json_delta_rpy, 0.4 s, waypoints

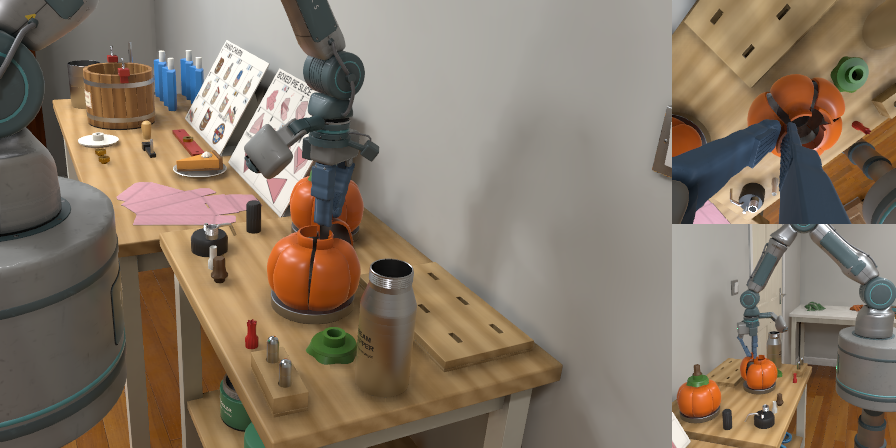R 524 131 156, -2 -1 -100, -83 -56 2, 7. Base. Camera 129 -902 622, 34 85 -40, 93 -35 5

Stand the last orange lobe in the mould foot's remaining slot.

{"arm": {"position": {"x": 0.0, "y": -1.5, "z": 0.6}, "grip": 0.00}, "base": {"forward": 0.0, "left": -0.3, "turn_left": 0.0}}
